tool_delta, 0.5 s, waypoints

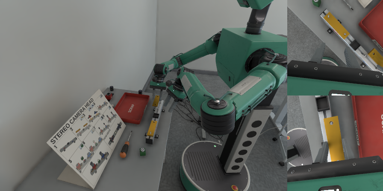R 89 637 956, -10 93 -36, -97 -1 25, 35. L 136 558 750, -40 90 -16, -37 0 93, 50. Base. Camera 744, 0 54 84, 100 1 0

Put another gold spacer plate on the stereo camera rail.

R495480509500500500490 L500500500500501499500 B500500500
